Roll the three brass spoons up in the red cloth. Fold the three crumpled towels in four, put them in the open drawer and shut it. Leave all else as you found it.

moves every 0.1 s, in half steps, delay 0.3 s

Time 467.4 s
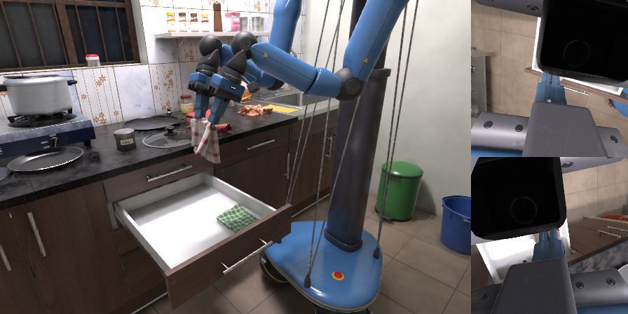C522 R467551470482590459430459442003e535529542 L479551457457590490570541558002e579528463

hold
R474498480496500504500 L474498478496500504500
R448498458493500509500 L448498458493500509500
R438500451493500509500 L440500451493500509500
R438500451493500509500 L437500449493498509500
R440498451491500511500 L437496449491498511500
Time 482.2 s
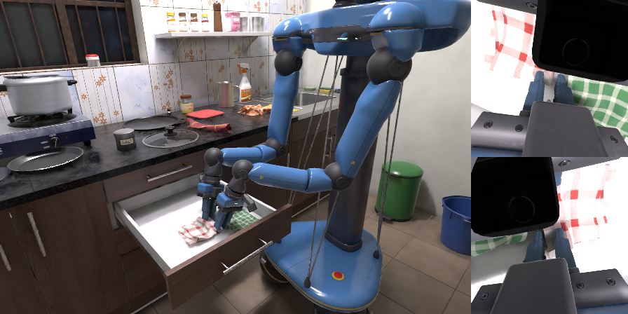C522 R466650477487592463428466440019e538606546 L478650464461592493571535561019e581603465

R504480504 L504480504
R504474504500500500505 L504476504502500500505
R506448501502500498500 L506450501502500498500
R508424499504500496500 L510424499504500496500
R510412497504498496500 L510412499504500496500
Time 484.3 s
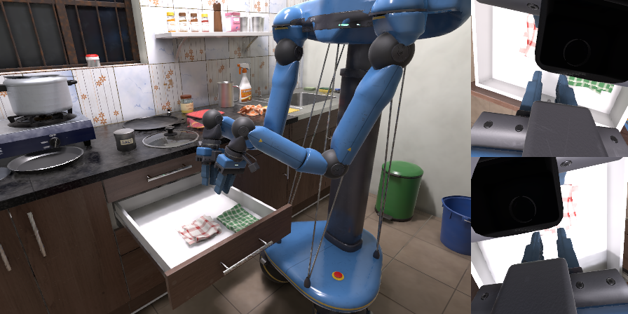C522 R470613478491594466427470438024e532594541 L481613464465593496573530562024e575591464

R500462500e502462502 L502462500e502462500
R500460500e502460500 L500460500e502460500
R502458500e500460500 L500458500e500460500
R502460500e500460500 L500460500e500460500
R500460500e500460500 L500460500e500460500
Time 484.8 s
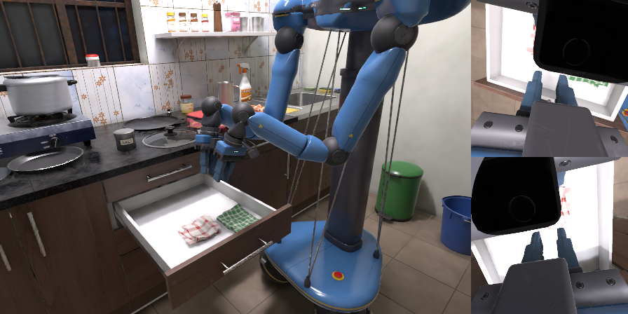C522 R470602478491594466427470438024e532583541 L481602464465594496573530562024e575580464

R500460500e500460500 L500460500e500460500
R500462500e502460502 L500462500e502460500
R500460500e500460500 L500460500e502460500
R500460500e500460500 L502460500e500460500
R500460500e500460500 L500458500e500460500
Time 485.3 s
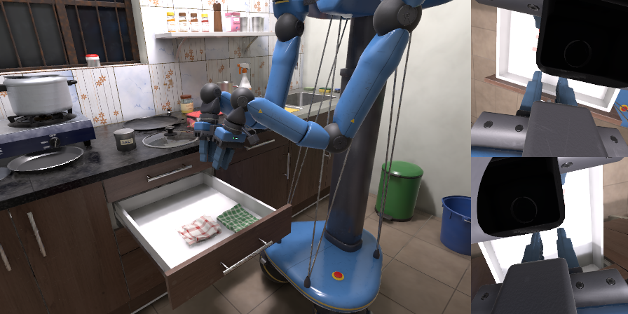C522 R470590478491594466427471438024e532572541 L481590464465594496573530562024e575569464

R500460500e500460500 L500460500e500460500
R500460500e500460500 L500460500e500460500
R500460500e502460500 L500460500e502460500
R500464500e502460502 L500464500e504460500
R502472500e504462504 L502474500e506462499
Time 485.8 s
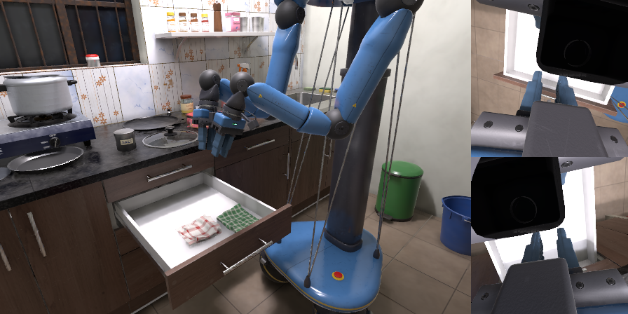C522 R470578478491594466427471438024e532558541 L481578464465594496573530562024e575555464

R502484502e504476504 L502484500e504476500
R500494500 L500492500
hold
hold
hold
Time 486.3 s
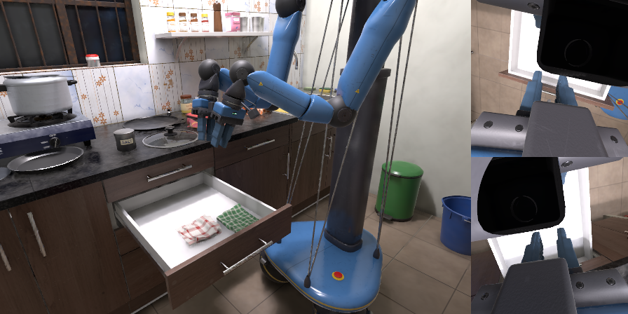C522 R470572478491594466427471438024e533550542 L481572464465594496573530562024e576548464

hold
hold
B498499493
B493496481
B489494467
B485492455
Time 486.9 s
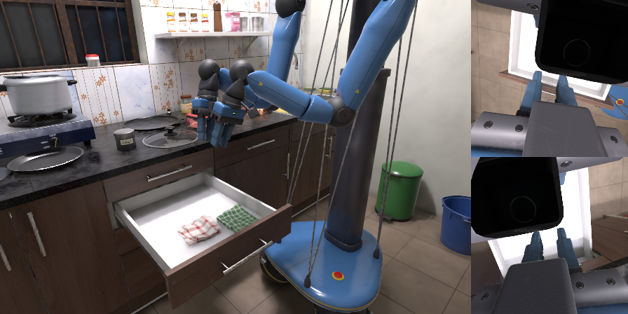C522 R470572478491594466427471438024e533550542 L481572464465594496573530562024e576548464

B481490445
B478489438
B476488431
B475488428
B475488428
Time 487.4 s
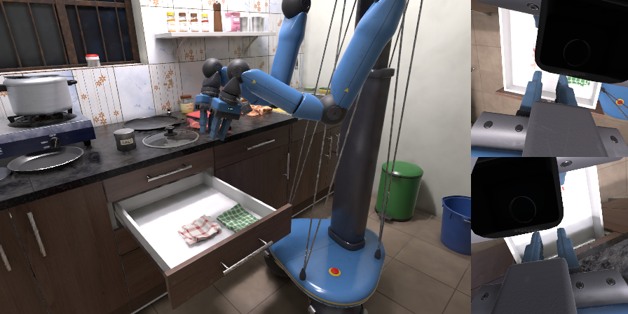C522 R469572502486594468419471449024e541550557 L478572487465594501581530551024e572548474

B476488430
R502498500 B478489435
B480490442
B484492452
B488494463
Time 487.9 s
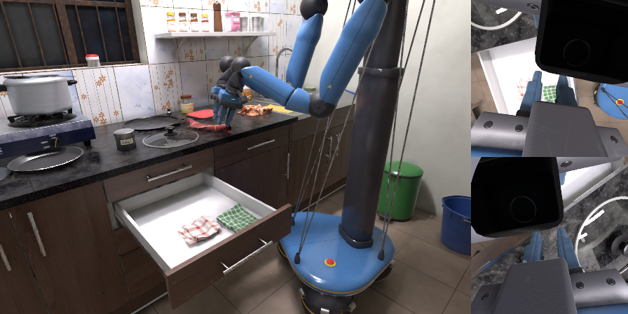C522 R480572554477594473408470475024e566550587 L484572537467594511592530525024e570548498

B492496477
B497497489
B500497492
B500493483
B498487470
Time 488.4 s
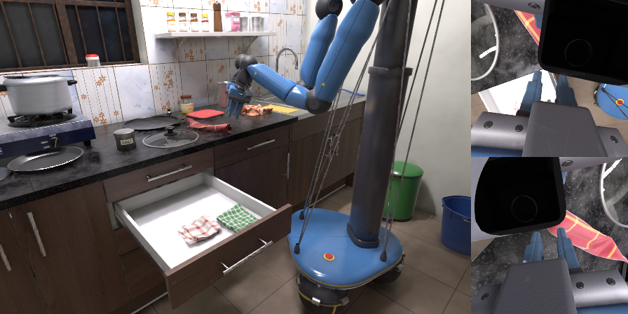C522 R491572577473594477405470489024e578550596 L493572559468594516595530511024e571548508

B497482458
B497477447
B497474438
B496472432
B495471429
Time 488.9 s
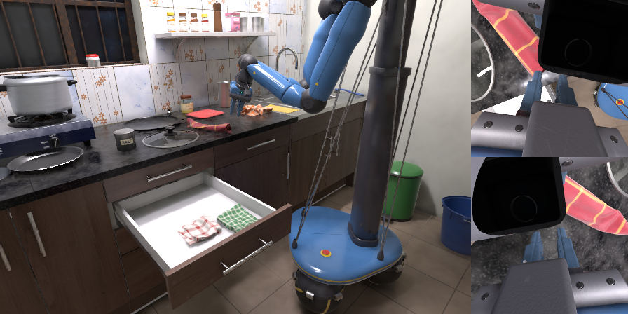C522 R494572593472594480404471497024e584550604 L495572575470594519595530503024e569548517

B495470427
B495471429
B496473434
B497476442
B497479451
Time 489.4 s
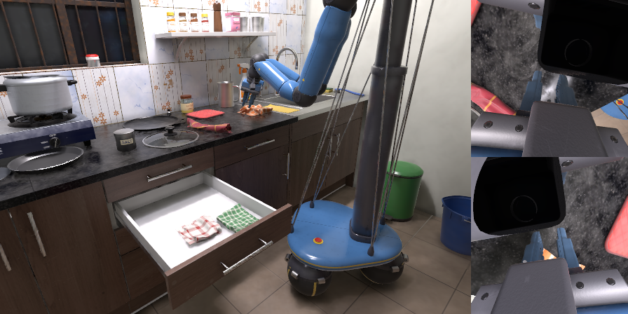C522 R519572644467594488408471525024e610550630 L514572627477594527592530475024e569548552

B498484461
B499490473
B500495487
hold
hold
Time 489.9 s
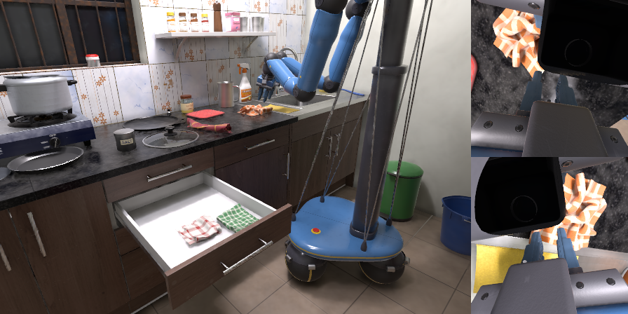C522 R542572672465594494414471541024e626550640 L534572656482594530586530459024e573548569

hold
hold
hold
hold
hold
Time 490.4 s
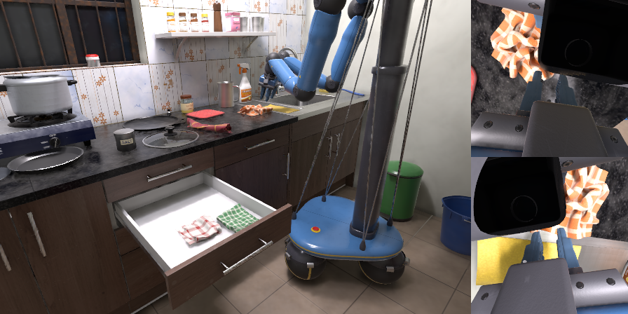C522 R545572674465594495415471543024e628550641 L537572658483594531585530457024e574548572

hold
R500502500 L500502500
R500510500e500512500 L500510500e500512500
R500522500e500524500 L500522500e500524500
R500526500e500528500 L500526500e500528500
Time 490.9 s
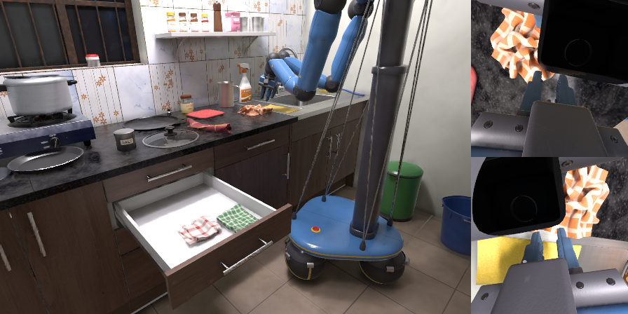C522 R545572675465594495415471543024e628550641 L537572659483594531585530457024e574548572

R500516500e500520500 L500516500e500520500
hold
hold
hold
hold
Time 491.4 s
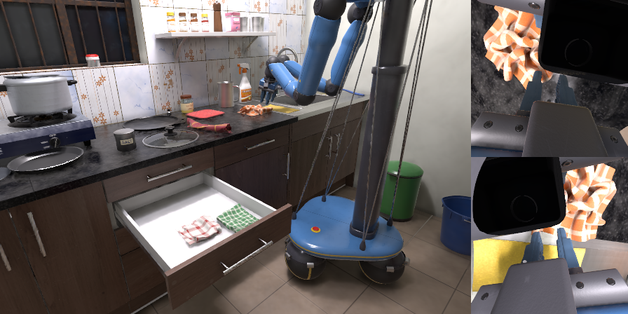C522 R545577675465594495415471543024e628556641 L537577659483594531585530457024e574553572

hold
R482502520499506494506 L469502515494510497507
R463504537497514486500 L438504529487518493500
R456504546497516484500 L427504534487520491500
R456504546499516484500 L427504532487520491500
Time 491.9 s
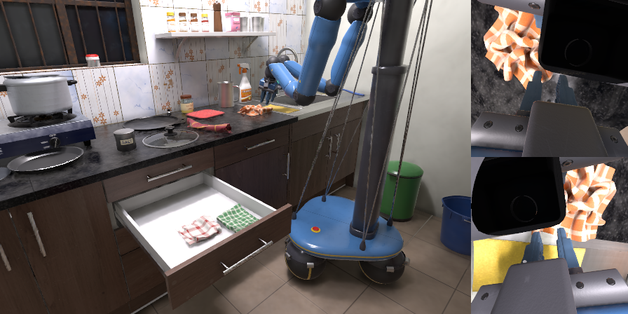C522 R545577675466594496415471544024e626555642 L536577659483594530585529456024e572552574

R458500544499516484500 L429502532485522493500
R459498542499516486500 L433500532487522493500
R459500542499518486500 L431498532487520493500
R461502541499516486500 L432502530487520493500
R469510533499512486500 L452510522488514495500
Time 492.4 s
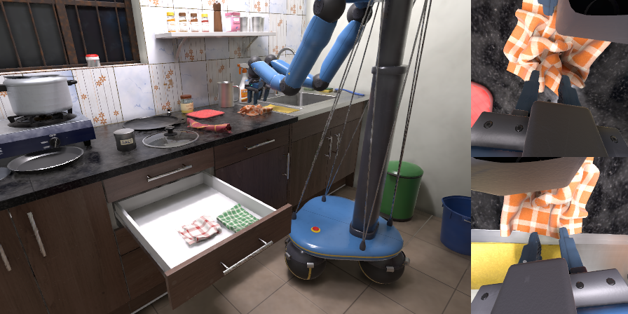C522 R534578686479598497419484556030e612548651 L518578668495598520577517438031e559542588

R478518522497508486500 L475520514488508495500
R481520518497506488500 L485524509488508497500
R483520517497504488500 L487522507490508497500
R491526509 L492524503494504499500
R496530502 L498526500
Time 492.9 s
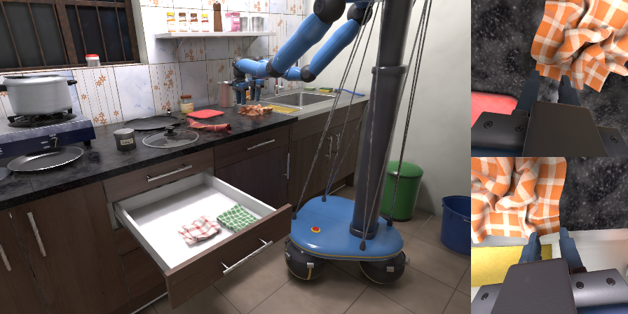C522 R524581696492600496425497566030e597537659 L503581675504600508567503426031e545522603

R502532500 L502528500
R502528500 L500524500
R502516500 L502514498
R500504500 L500504500
hold
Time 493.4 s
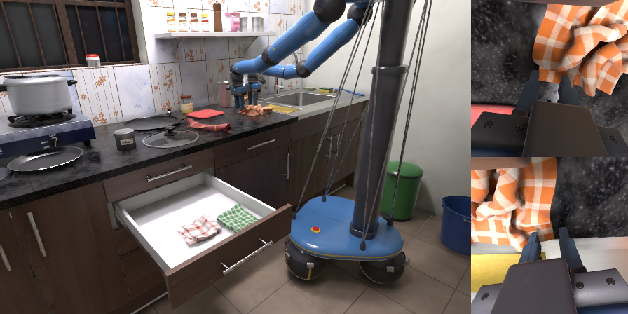C522 R522588698498600495426502568030e593532662 L501588676506600502564498423031e541510609

L500498500
hold
hold
hold
R500498498 L500498500e500508498
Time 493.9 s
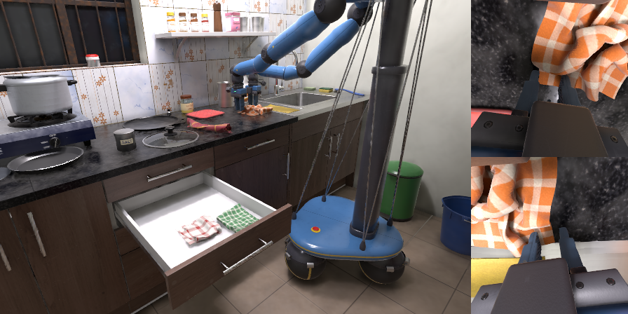C522 R522590699498600495426502568030e593532662 L501590675506600503564498423031e540508610

Re500514500 Le503526494
R500498500e498524500 Le505544492
Re498530500 L500498500e505550492
Re498530500 Le505548494
Re496528500 Le504542496
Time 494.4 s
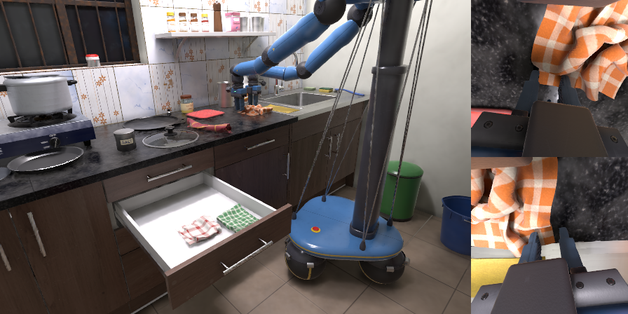C522 R522590698497600495426501568030e593533661 L501590675506600503564498423031e541511609

R500500500e496524500 L500500500e502534498
Re498518500 L500502500e500522500
Le500510500
hold
hold
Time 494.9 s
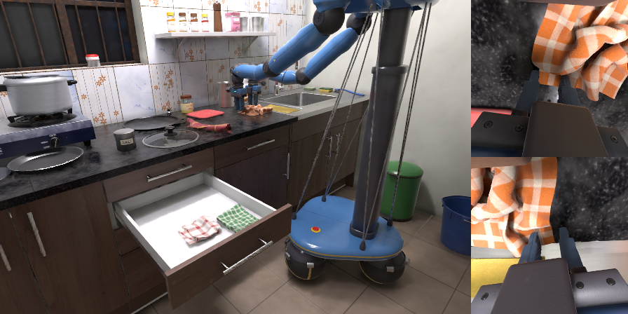C522 R522590698497600495426501568030e592542662 L501590676506600503564498423031e542525607

R502502498
R504506496 L504504498
R506510495502502500500 L506508497
R507508493 L504508498
R509502491 L502504498
R509500491 L502504498
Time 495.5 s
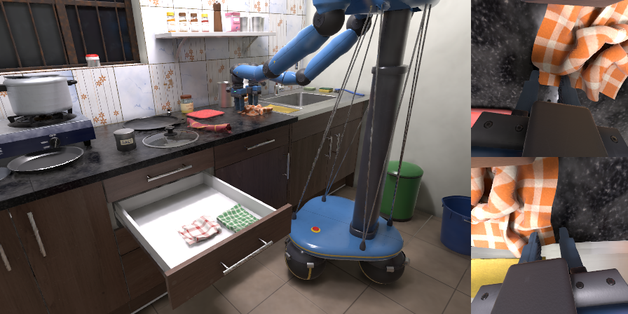C522 R523591698498600495426501568030e593543661 L502591675506600503564498423031e542526607

R507502491
R505502494 L500504500
R502500498
hold
R500500500
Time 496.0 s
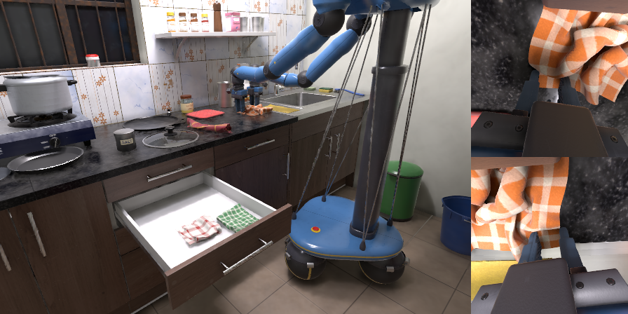C522 R525592696497600496427501568030e595546660 L502592675506600503564498423031e543526607

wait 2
R502500500 L502502498
R504504498 L502506498
R504508498 L502506498
R502510498 L502508498
hold
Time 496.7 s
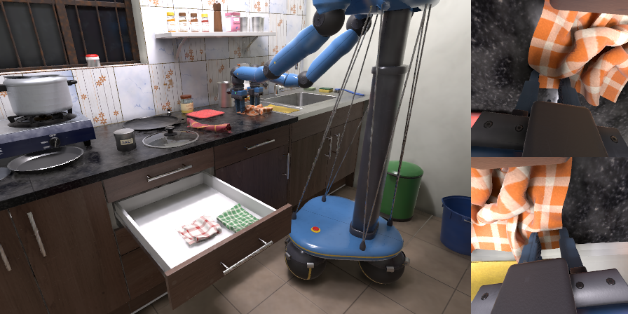C522 R525593696498600496427501568030e595546659 L502592675506600503564498423031e543526607

L500510500
hold
hold
R500508500498500498494 L500508500500500500494
R498508502 L498508502
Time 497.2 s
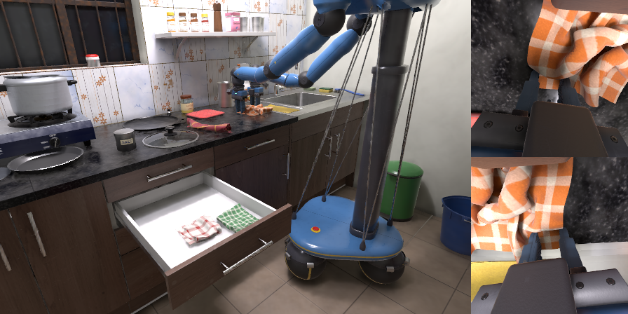C522 R525593695497600496427501568029e595546659 L502593675505600503564499423031e543526607

R496510504500500500490 L496508504500500500490
R495510506500500502490 L496508504500500500490
R495508506500500500490 L495508506502500500490
R495508506500500500492 L495508506
R495510506500500500490 L495510506500500500490
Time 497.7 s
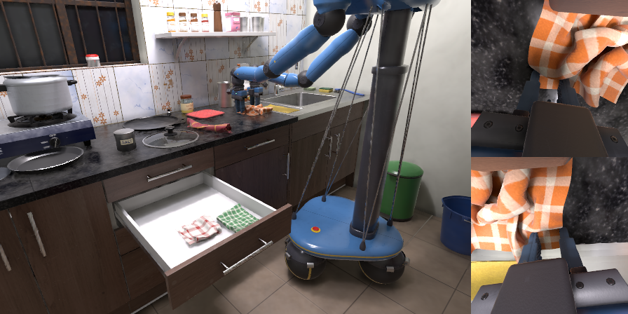C522 R525593696498600496427502568030e595545660 L502593675505600502564498423022e542525608

R495510506500500500490 L494510505
R495510506500500500492 L494510505500500500494
R497510506500500500495 L495510506500500500494
R497510506500500500495 L497510506502500500495
R499510506500500500495 L498510502
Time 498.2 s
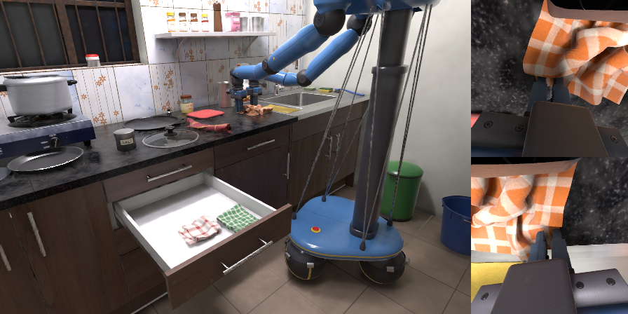C522 R523593697498600496427501568010e593544661 L501593676506600502564498423012e541521610

hold
R500510502
hold
hold
R500508502 L498502500
R500504502 L500496500500500500531
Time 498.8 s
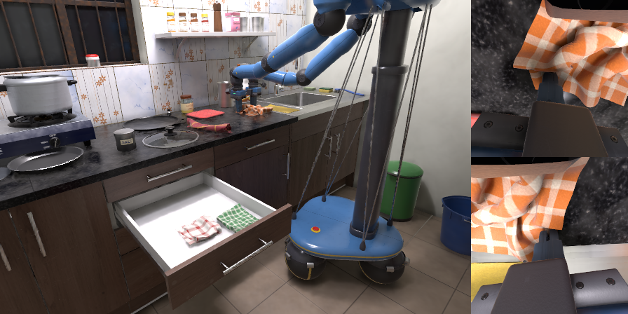C522 R523593698498600496427501568002e593543661 L500593677505600503564499423000e540519610

R500502502 L500496500
L500496500
R502500502 L500494500
R502498500
R500496500 L500496500
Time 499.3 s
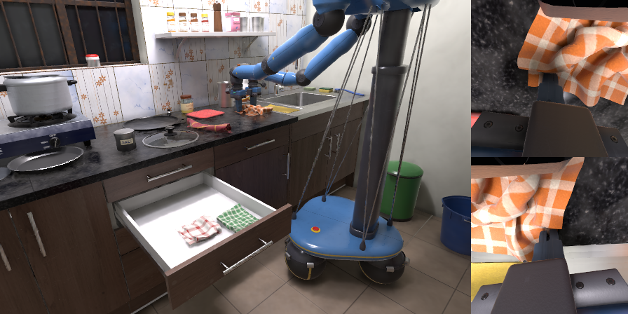C522 R522593698498600496427501568002e593543661 L500592677505600503564499423000e541521610

hold
R500498500
L500500500
hold
hold
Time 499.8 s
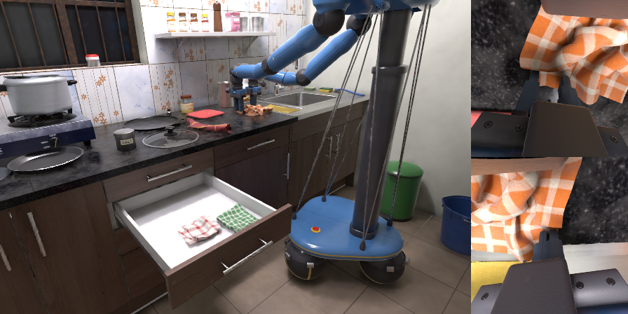C522 R522592698498600496427501568002e593543661 L500591677505600503564499423031e541521609

hold
R495500494 L497498494 B500500497
R489500489500498500500 L491498487500498500500 B500500493
R482498481500494500500 L486500477500496500500 B501501489
R478498476500494500500 L483502471500494500500 B501501486
R474500474500494500500 L479502468500492500500 B501501483
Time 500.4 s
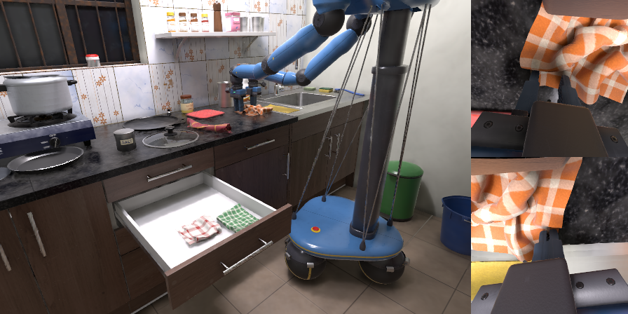C522 R522592698498600496427501568002e593543661 L500591677505600503564499423031e541522609

R472500472500492500500 L477500466498492500500 B501501481
R471498470500492500500 L479498464498492500500 B502501481
R473500470500492500500 L479498466500492500500 B501501482
R476500474500494502500 L479502470500494498500 B501501483
R480498480500496502500 L484500475500496500500 B501501486
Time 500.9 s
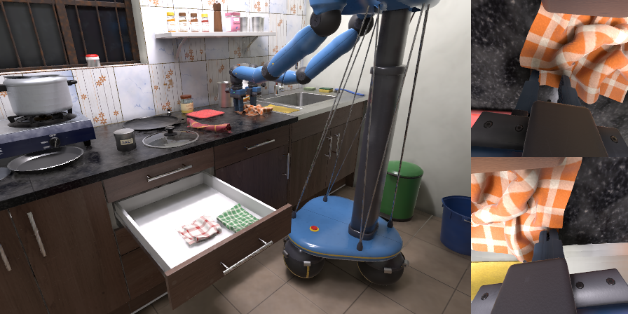C522 R522592698498600496427501568002e593540661 L500591677505600503564499423031e541528609

R487498485500496500500 L490500481500496500500 B501501490
R493500493 L495500490 B500501495
hold
R500498498
hold
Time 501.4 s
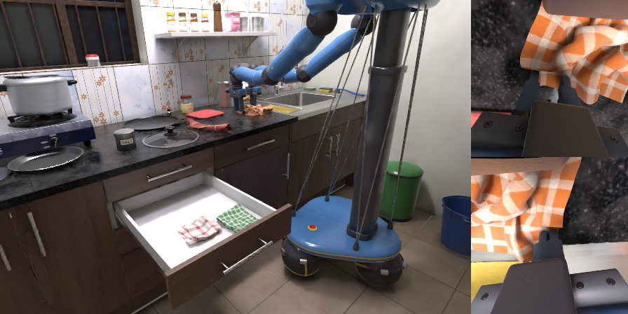C522 R522592698498600496427501568002e593538661 L500591677506600503564499423031e541534609

hold
L500500500
R500500500
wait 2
L502494500500492502511
L502490502500486504528
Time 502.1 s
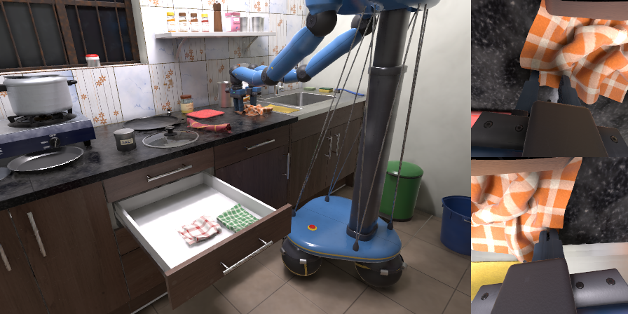C522 R522592698498600496427501568002e593538661 L500591677506600503564498423031e540534609

L504494500500490504500
L504500496
L503502494
L501502494
L502506496
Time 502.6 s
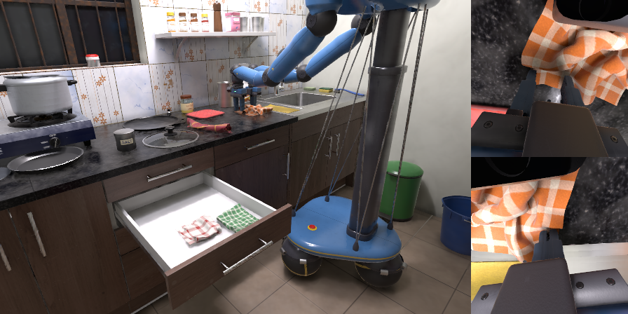C522 R522592698498600496427501568002e593538661 L501590677503600503569500428046e542535608

L502508498
L500506500
hold
L500498500
hold
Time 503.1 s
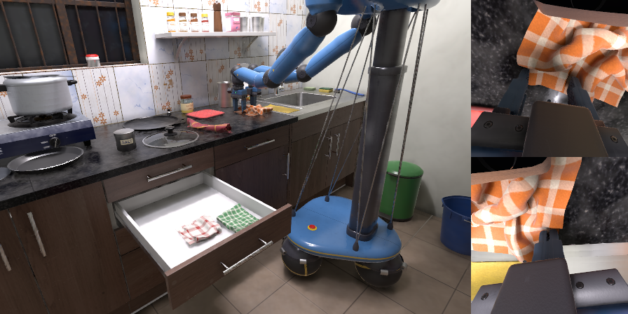C522 R522592698498600496427501568002e593538661 L501592676503600503569500428059e542537607

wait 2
L500504498
L500508496
L500508496
L500506498
L500506498
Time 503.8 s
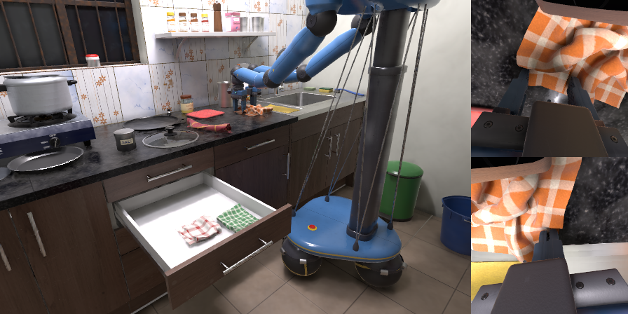C522 R522592698498600496427501568002e593538661 L501592676503600503569500428059e542537607

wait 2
L500506498500500500507
L502506496
L505508494500500500514
L507506493
L507506491500500500518
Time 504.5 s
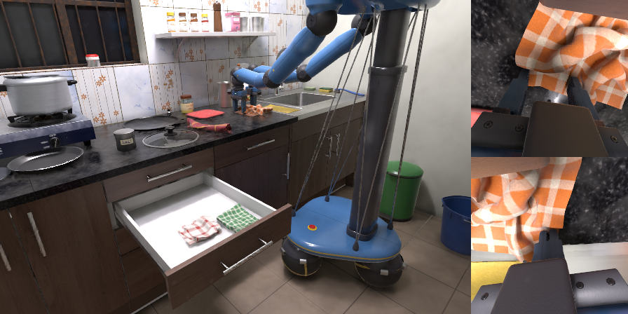C522 R522592698498600496427501568002e593538661 L501593676503600503569500428059e542537606

L507508493
L507508493500500500507
L507508493
L507508491500500500507
L507508491
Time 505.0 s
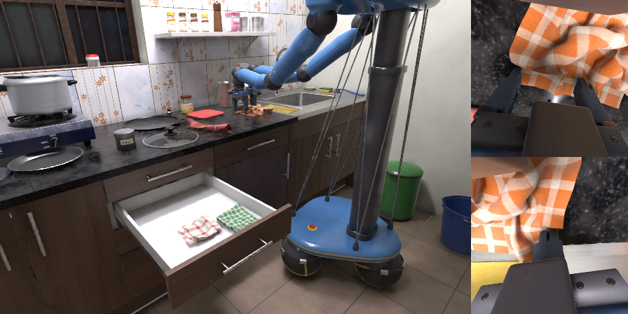C522 R522592698498600496427501568002e593538661 L502593674503600503569500428086e543539605

L505508494
L506508495
hold
L502506498
hold
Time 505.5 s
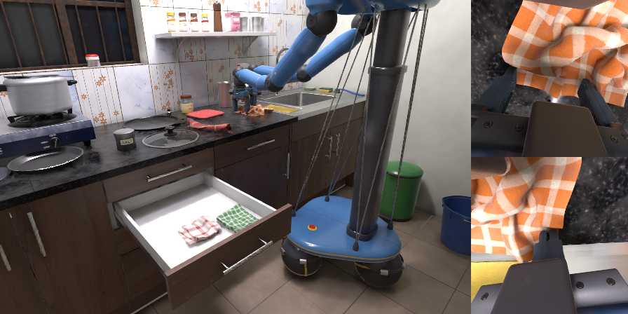C522 R522592698498600496427501568002e593538661 L504593673503600503569500428094e545541604

hold
L500492500
L500484498
L500478500502500500500
L500478500502500500460
L496484502500502498460
L491494507498504498460
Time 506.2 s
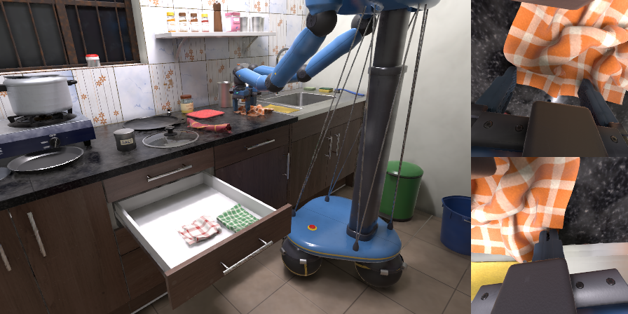C522 R522592698498600496427501568002e593538661 L504591672503600503569500428094e545542604

L489498511498506500500
L489500509
L489498509500504500460
L489498509500504498466
L489498509500504500500
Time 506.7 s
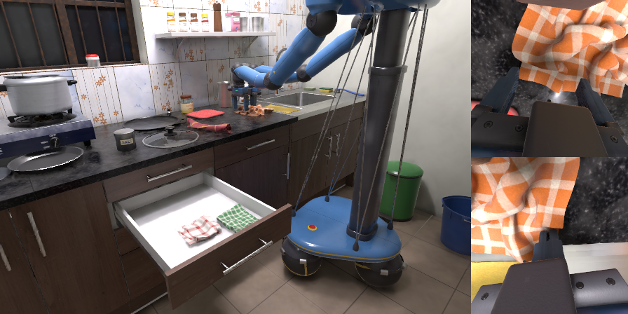C522 R522592698498600496427501568002e593538661 L502588674504600503567499426080e543539606

L491500509500504500500
L493508509500504500500
L494518505
L498520502
L500516500
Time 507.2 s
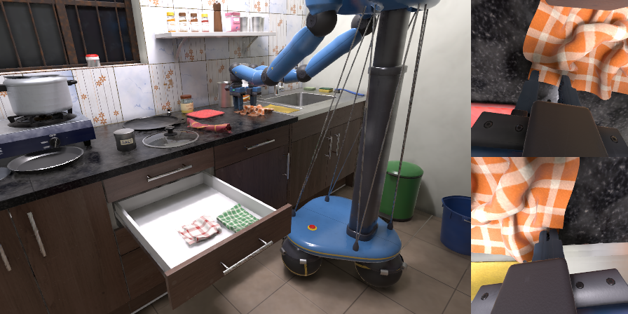C522 R522592698498600496427501568002e593538661 L499588676505600502564498423032e540534609

hold
hold
hold
L500500500
L498500500500502500500
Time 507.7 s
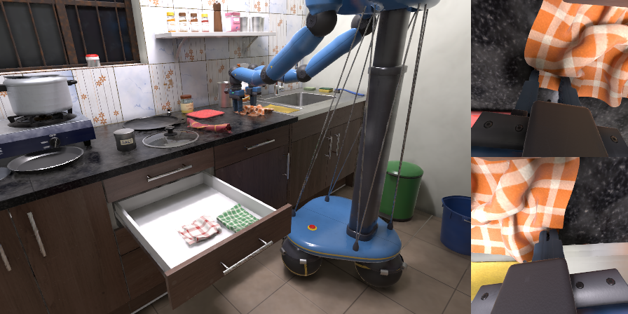C522 R522592698498600496427501568002e593538661 L498592677505600502564498423032e540532609

L492496501498508500500
L492496501498510500500
hold
hold
hold
L500502500
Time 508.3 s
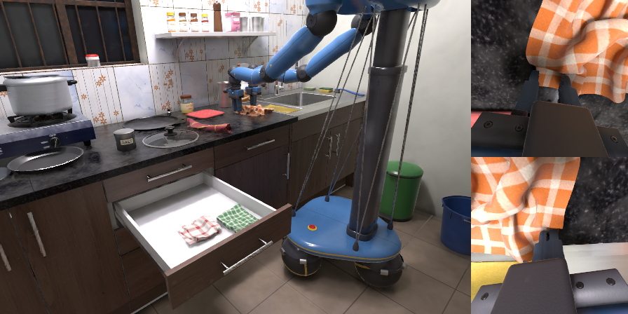C522 R522592698498600496427501568002e593538661 L497592677505600501560498420032e539530610

L500506500
L500506500
L500506500
L502508500
hold
hold
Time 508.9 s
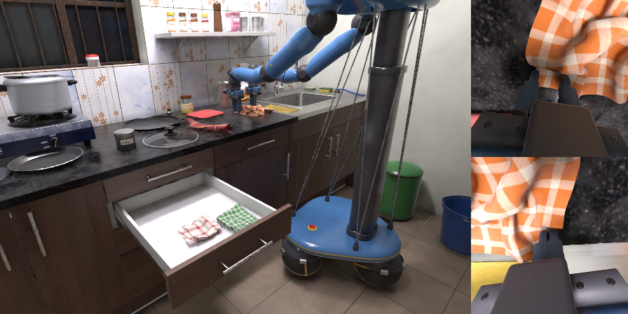C522 R522592698498600496427501568002e593538661 L497593677505600501560498420032e539530611

L502510500
L500510500500502500495
L500508502
L498508504498500498490
L496508504
L498510502500500498495
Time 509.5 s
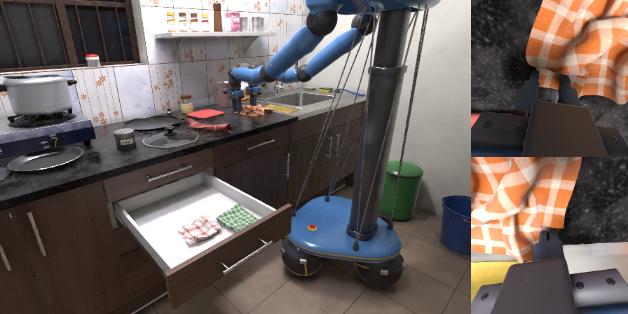C522 R523592698498600496427501568002e593538661 L497593678504600501559499420032e539530610

L498510502
L498510502500500498495
L496510504
L498510504500500500497
L498510504
